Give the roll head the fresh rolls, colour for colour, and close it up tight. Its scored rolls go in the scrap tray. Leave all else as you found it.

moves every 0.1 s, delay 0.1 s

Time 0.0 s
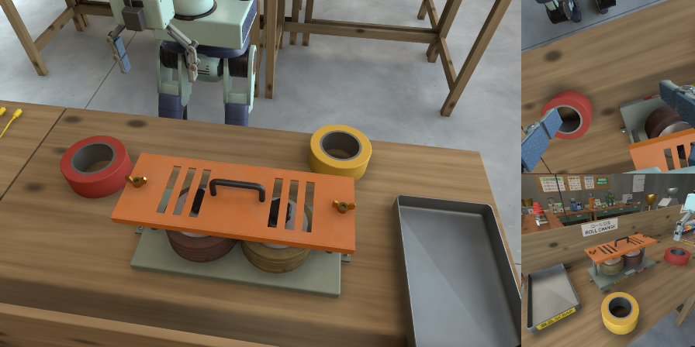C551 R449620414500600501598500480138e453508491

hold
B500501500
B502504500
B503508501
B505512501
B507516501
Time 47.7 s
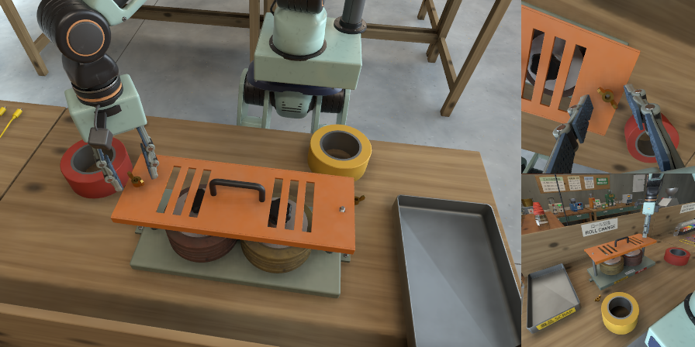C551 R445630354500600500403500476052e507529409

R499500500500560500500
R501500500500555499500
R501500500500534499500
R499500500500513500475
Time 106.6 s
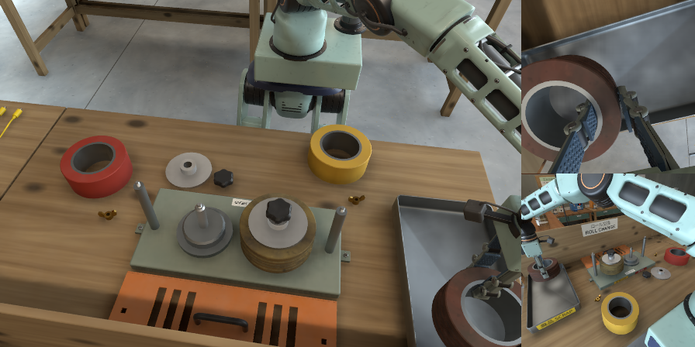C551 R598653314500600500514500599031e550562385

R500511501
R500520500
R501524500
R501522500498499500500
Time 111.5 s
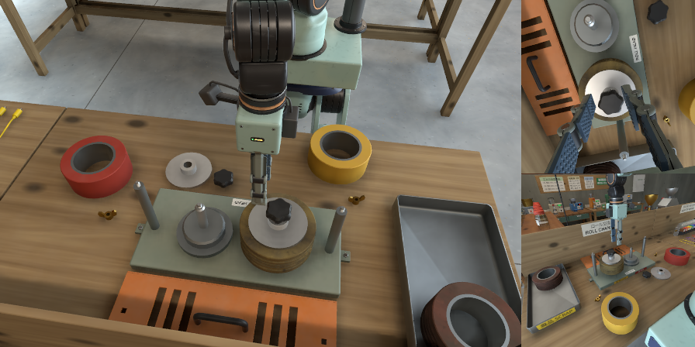C551 R496627349501600500514500599044e498518429

R439500520
R440500520500501501500
R441500519
R439500520
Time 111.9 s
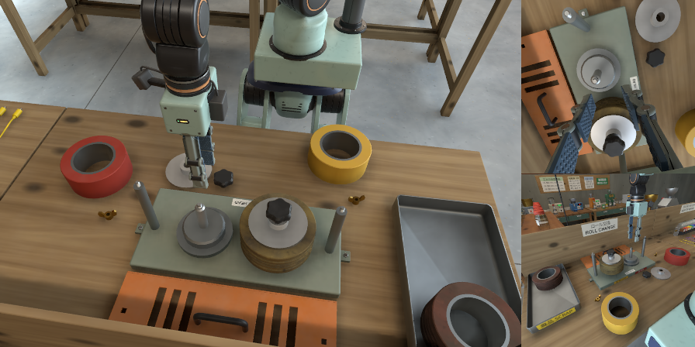C551 R471627358500600499515500599044e491519435

R439500520
R440500520
R439500520
R441502520
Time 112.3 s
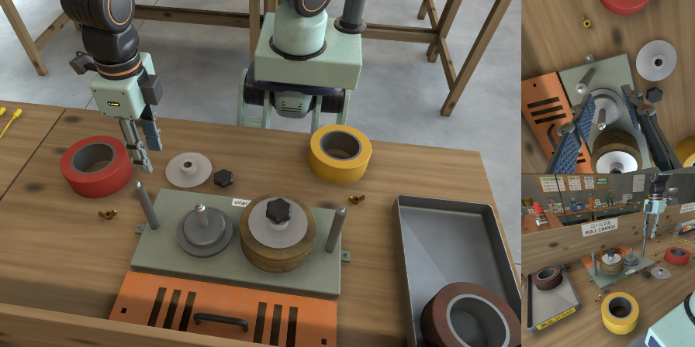C551 R444627367501600500515500599044e481523439

R440505520
R441510519
R443516519
R448527517e469528502
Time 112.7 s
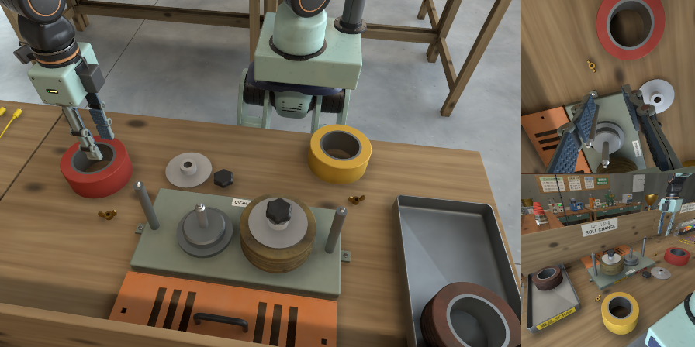C551 R419630376501600500515500599044e469532440

R455536514
R469541510
R482541505
R491535502
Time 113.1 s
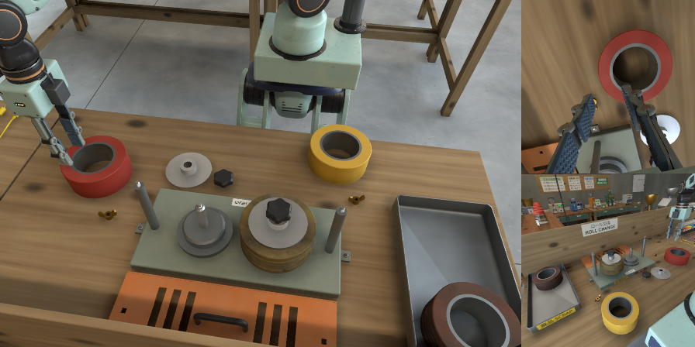C551 R402646382501600500515500599044e458544440

R496526500
R500513500
R501504500
hold
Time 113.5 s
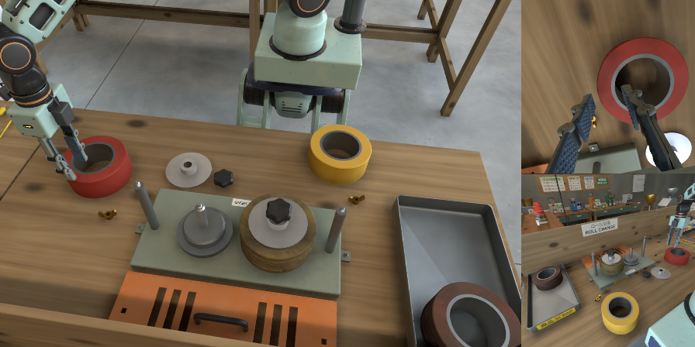C551 R400655382500600500515500599044e456547439

hold
R502509499
R504520497
R503528498501501500500
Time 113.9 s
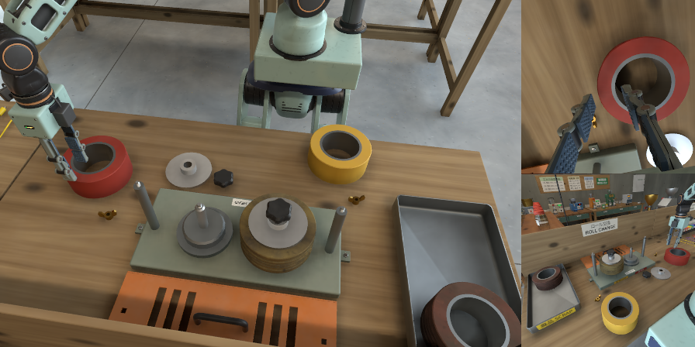C551 R401658382500600500515500599044e456549438

R501530499
R500524500
R500516500
R500508500
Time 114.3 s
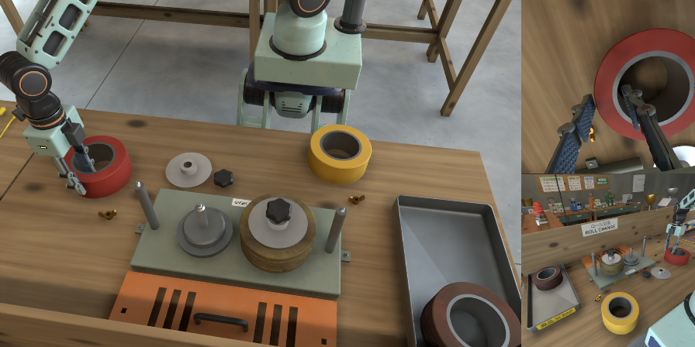C551 R401669381500600501516499599044e453554435

hold
hold
R500499500499500500475
hold
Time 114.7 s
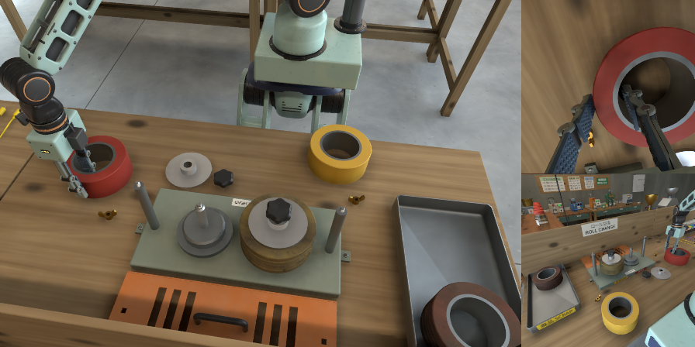C551 R401670381500600500516500599044e453554436

R500500500500500500500
hold
hold
hold
